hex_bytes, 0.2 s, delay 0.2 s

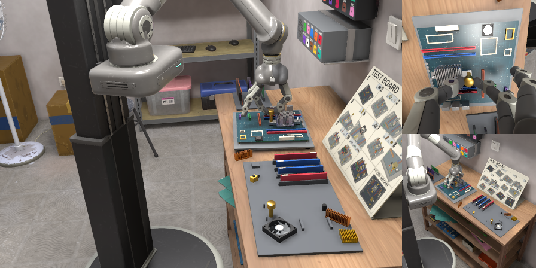R 212 626 1389, 0 100 0, -99 0 17, 16, tips 0 -21 175, 30 95 176, 0 18 177, -30 95 176. Base. Camera 717, -3 46 89, 100 7 0

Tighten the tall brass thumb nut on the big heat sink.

800800800800800800D538007D880580080080080084080A800800800800800800
